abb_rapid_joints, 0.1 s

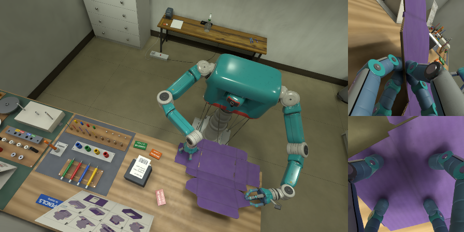R joints 70 43 -62 92 78 -92 35, 496 -175 15, 1 0 -100, 90 43 1, 70, tips 0 -42 123, 42 0 123, 0 42 123, -41 0 123. L joints 47 40 -29 65 -46 44 -84, 657 189 111, 50 -87 -6, -1 -8 100, 0, tips 0 5 123, 10 0 123, 0 -8 124, -7 0 122. Torso joints 361. Base. Camera 920 -202 1077, -51 -12 -85, -36 93 8
T_ROB_R: MoveAbsJ [70.1,43.0,-62.2,91.7,77.6,-91.6,34.5], vmax, fine, tool0;
T_ROB_R: g_MoveTo 70.0;
T_ROB_R: Set_thumb [0.0,-41.6,123.4];
T_ROB_R: Set_index [41.7,0.0,123.0];
T_ROB_R: Set_middle [0.0,41.7,123.2];
T_ROB_R: Set_ring [-41.3,0.0,123.0];
T_ROB_L: MoveAbsJ [46.6,39.6,-29.1,65.0,-46.4,43.6,-84.2], vmax, fine, tool0;
T_ROB_L: g_MoveTo 0.0;
T_ROB_L: Set_thumb [0.0,4.6,122.6];
T_ROB_L: Set_index [9.6,0.0,123.4];
T_ROB_L: Set_middle [0.0,-8.0,123.7];
T_ROB_L: Set_ring [-6.6,0.0,122.1];
Set_torso [361.5];
Set_base [0.0,0.0,0.0];

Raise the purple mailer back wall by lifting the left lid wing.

T_ROB_R: MoveAbsJ [68.9,42.4,-63.1,90.8,76.5,-90.2,34.0], vmax, fine, tool0;
T_ROB_R: g_MoveTo 70.7;
T_ROB_R: Set_thumb [0.0,-42.1,123.1];
T_ROB_R: Set_index [41.8,0.0,124.4];
T_ROB_R: Set_middle [0.0,42.2,123.0];
T_ROB_R: Set_ring [-42.5,0.0,124.1];
T_ROB_L: MoveAbsJ [47.0,39.4,-29.2,64.3,-46.5,43.8,-84.4], vmax, fine, tool0;
T_ROB_L: Set_thumb [-1.0,-19.3,103.7];
T_ROB_L: Set_index [-14.4,-3.0,107.4];
T_ROB_L: Set_middle [-2.0,26.0,92.7];
T_ROB_L: Set_ring [20.5,0.0,99.5];
Set_torso [360.7];
